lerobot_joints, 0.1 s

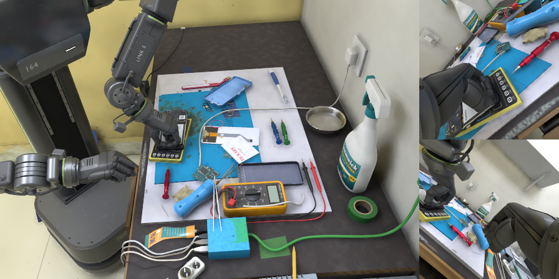R joints 34 49 -46 109 84 -23 -27, 533 -79 92, 37 53 -77, 44 63 64, 0, tips 18 37 68, 15 40 104, 5 36 62, -8 34 55, -19 33 50. L joints 111 8 -135 111 70 -73 147, 471 77 19, 0 0 -100, -76 -65 0, 0, tips 15 -34 90, 16 -44 90, 5 -36 61, -8 -34 54, -18 -33 49. Torso joints 610. Camera 1048 -332 707, -51 51 -69, 73 68 -5
{"right_j1.pos": 34.4, "right_j2.pos": 48.6, "right_j3.pos": -46.1, "right_j4.pos": 109.4, "right_j5.pos": 83.8, "right_j6.pos": -22.7, "right_j7.pos": -26.9, "right_grip.pos": 0, "right_thumb_x.pos": 17.8, "right_thumb_y.pos": 37.0, "right_thumb_z.pos": 67.9, "right_index_x.pos": 14.6, "right_index_y.pos": 40.0, "right_index_z.pos": 104.2, "right_middle_x.pos": 5.0, "right_middle_y.pos": 36.2, "right_middle_z.pos": 62.3, "right_ring_x.pos": -8.0, "right_ring_y.pos": 33.9, "right_ring_z.pos": 55.2, "right_little_x.pos": -18.9, "right_little_y.pos": 32.6, "right_little_z.pos": 50.3, "left_j1.pos": 110.8, "left_j2.pos": 7.7, "left_j3.pos": -135.4, "left_j4.pos": 111.5, "left_j5.pos": 70.0, "left_j6.pos": -73.1, "left_j7.pos": 147.2, "left_grip.pos": 0, "left_thumb_x.pos": 14.8, "left_thumb_y.pos": -33.9, "left_thumb_z.pos": 89.6, "left_index_x.pos": 16.4, "left_index_y.pos": -44.3, "left_index_z.pos": 90.4, "left_middle_x.pos": 5.4, "left_middle_y.pos": -36.5, "left_middle_z.pos": 60.6, "left_ring_x.pos": -8.5, "left_ring_y.pos": -33.8, "left_ring_z.pos": 54.0, "left_little_x.pos": -18.0, "left_little_y.pos": -32.9, "left_little_z.pos": 48.9, "t1.pos": 610.3}

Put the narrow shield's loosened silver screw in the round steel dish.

{"right_j1.pos": 34.4, "right_j2.pos": 48.6, "right_j3.pos": -46.1, "right_j4.pos": 109.4, "right_j5.pos": 83.8, "right_j6.pos": -22.7, "right_j7.pos": -26.9, "right_grip.pos": 0, "right_thumb_x.pos": 17.7, "right_thumb_y.pos": 37.1, "right_thumb_z.pos": 67.9, "right_index_x.pos": 14.9, "right_index_y.pos": 39.3, "right_index_z.pos": 103.9, "right_middle_x.pos": 4.9, "right_middle_y.pos": 36.2, "right_middle_z.pos": 62.2, "right_ring_x.pos": -8.0, "right_ring_y.pos": 33.9, "right_ring_z.pos": 55.1, "right_little_x.pos": -18.9, "right_little_y.pos": 32.6, "right_little_z.pos": 50.3, "left_j1.pos": 111.4, "left_j2.pos": 7.9, "left_j3.pos": -135.1, "left_j4.pos": 111.8, "left_j5.pos": 70.5, "left_j6.pos": -73.3, "left_j7.pos": 146.8, "left_grip.pos": 0, "left_thumb_x.pos": 15.4, "left_thumb_y.pos": -37.1, "left_thumb_z.pos": 88.2, "left_index_x.pos": 16.9, "left_index_y.pos": -42.2, "left_index_z.pos": 89.2, "left_middle_x.pos": 5.4, "left_middle_y.pos": -36.5, "left_middle_z.pos": 57.6, "left_ring_x.pos": -8.5, "left_ring_y.pos": -33.9, "left_ring_z.pos": 52.1, "left_little_x.pos": -17.0, "left_little_y.pos": -32.9, "left_little_z.pos": 46.9, "t1.pos": 610.4}
